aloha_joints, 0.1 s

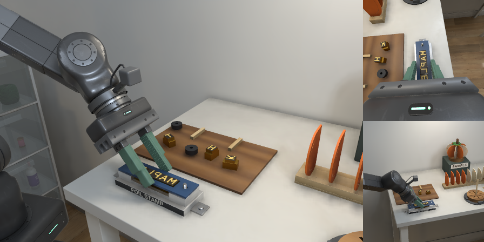R joints -12 8 115 -43 29 -116, 507 -29 837, 60 -21 -77, -33 -95 0, 37. Torso joints 196. Camera 688 -443 1144, -27 86 -43, 96 28 -4
[-0.207, 0.141, 2.003, -0.748, 0.502, -2.027, 0.33, 0.196]

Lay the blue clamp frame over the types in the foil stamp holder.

[-0.206, 0.143, 2.005, -0.750, 0.500, -2.024, 0.43, 0.196]
